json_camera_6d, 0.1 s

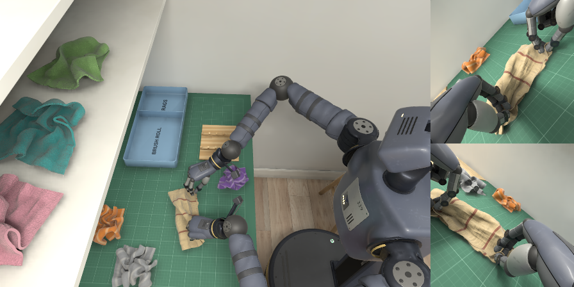R -82 185 1184, -27 76 59, -89 3 -45, 0, tips 16 42 123, 23 55 125, 6 55 124, -10 42 58, -22 41 52. L -58 313 1078, -13 59 80, 93 36 -11, 0, tips 15 -42 123, 23 -55 125, 6 -54 124, -10 -42 57, -22 -41 52. Base. Camera 1840, 0 -63 -78
{"right": {"position": [-0.082, 0.185, 1.184], "rotation": [0.358, 0.645, -0.676, -0.894, 0.027, -0.447], "gripper": 0.000, "thumb": [0.016, 0.042, 0.123], "index": [0.023, 0.055, 0.125], "middle": [0.006, 0.055, 0.124], "ring": [-0.010, 0.042, 0.058], "little": [-0.022, 0.041, 0.052]}, "left": {"position": [-0.058, 0.313, 1.078], "rotation": [0.354, -0.725, 0.591, 0.926, 0.361, -0.111], "gripper": 0.000, "thumb": [0.015, -0.042, 0.123], "index": [0.023, -0.055, 0.125], "middle": [0.006, -0.054, 0.124], "ring": [-0.010, -0.042, 0.057], "little": [-0.022, -0.041, 0.052]}, "base": [0.000, 0.000, 0.000]}

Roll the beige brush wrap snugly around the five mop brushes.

{"right": {"position": [-0.082, 0.191, 1.180], "rotation": [0.376, 0.630, -0.679, -0.901, 0.077, -0.428], "gripper": 0.000, "thumb": [0.015, 0.043, 0.122], "index": [0.023, 0.054, 0.125], "middle": [0.006, 0.054, 0.124], "ring": [-0.011, 0.042, 0.058], "little": [-0.021, 0.041, 0.052]}, "left": {"position": [-0.059, 0.313, 1.079], "rotation": [0.329, -0.732, 0.597, 0.935, 0.342, -0.096], "gripper": 0.001, "thumb": [0.015, -0.044, 0.122], "index": [0.023, -0.054, 0.124], "middle": [0.006, -0.053, 0.124], "ring": [-0.010, -0.042, 0.057], "little": [-0.021, -0.041, 0.052]}, "base": [0.000, 0.000, 0.000]}
